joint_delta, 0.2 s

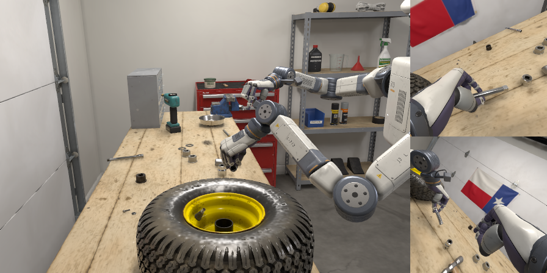R joints 57 64 -48 115 79 -34 3, 583 -178 240, 42 39 -82, 60 55 58, 0, tips 21 44 80, 17 48 125, 6 43 74, -10 40 67, -22 38 59. L joints 47 18 -38 99 24 -89 60, 632 71 103, 6 -29 -95, -98 -21 0, 2, tips 15 -34 124, 16 -58 125, 7 -45 62, -10 -43 55, -22 -42 51. Torso joints 731. Base. Camera 564 1111 511, 14 -95 -29, -99 -14 -2

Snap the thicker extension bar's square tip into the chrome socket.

R499501500500501501500500t500500500i500501500m500500500r500500500l500500500 L558478471457528483424498t504473488i506526487m500500500r500501500l501500500
